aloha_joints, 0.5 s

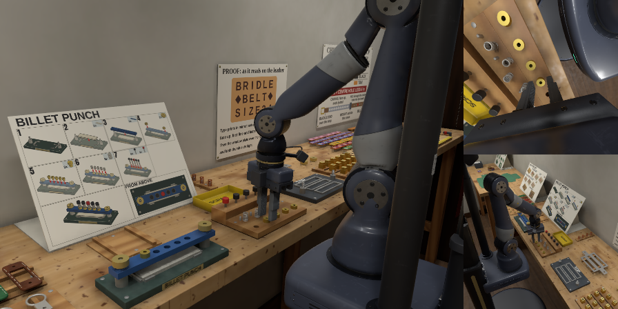R joints -18 5 127 0 47 -63, 281 71 39, 0 0 -100, -99 17 0, 27. Torso joints 451. Base. Camera -239 779 413, 65 -72 -26, -74 -68 3
[-0.309, 0.095, 2.220, 0.003, 0.826, -1.097, 0.24, 0.451, 0.000, 0.000, 0.000]

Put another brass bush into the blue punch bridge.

[-0.316, 0.125, 2.232, -0.006, 0.783, -1.080, 0.24, 0.451, 0.000, 0.000, 0.000]
